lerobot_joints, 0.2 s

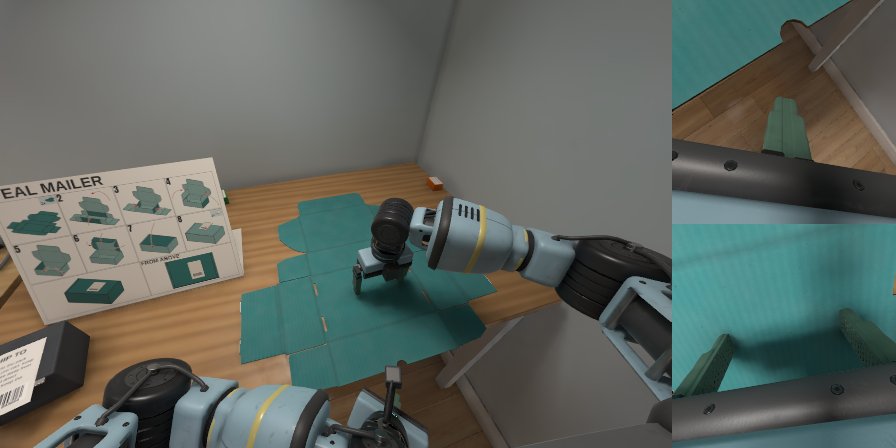R joints 95 34 -82 94 72 -86 50, 524 -164 815, 3 0 -100, 17 -99 0, 105. L joints 74 1 -103 113 10 -86 76, 297 -137 763, 48 -38 -79, -62 -78 0, 0. Torso joints 413. Base. Head -8 42. Camera 192 -11 1327, 74 -10 -67, -14 -99 0
{"right_j1.pos": 95.3, "right_j2.pos": 34.0, "right_j3.pos": -82.1, "right_j4.pos": 93.8, "right_j5.pos": 71.5, "right_j6.pos": -86.2, "right_j7.pos": 49.5, "right_grip.pos": 95, "left_j1.pos": 74.3, "left_j2.pos": 1.5, "left_j3.pos": -102.9, "left_j4.pos": 113.2, "left_j5.pos": 10.4, "left_j6.pos": -85.6, "left_j7.pos": 75.8, "left_grip.pos": 0, "t1.pos": 413.3, "forward.pos": 0.0, "left.pos": 0.0, "turn_left.pos": 0.0, "pan.pos": -7.9, "tilt.pos": 42.0}

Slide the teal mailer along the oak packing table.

{"right_j1.pos": 94.6, "right_j2.pos": 34.1, "right_j3.pos": -82.8, "right_j4.pos": 93.9, "right_j5.pos": 71.5, "right_j6.pos": -86.3, "right_j7.pos": 49.5, "right_grip.pos": 95, "left_j1.pos": 74.4, "left_j2.pos": 2.1, "left_j3.pos": -102.9, "left_j4.pos": 114.0, "left_j5.pos": 10.3, "left_j6.pos": -85.9, "left_j7.pos": 75.7, "left_grip.pos": 0, "t1.pos": 412.5, "forward.pos": -0.1, "left.pos": 0.0, "turn_left.pos": 0.0, "pan.pos": -8.0, "tilt.pos": 42.0}
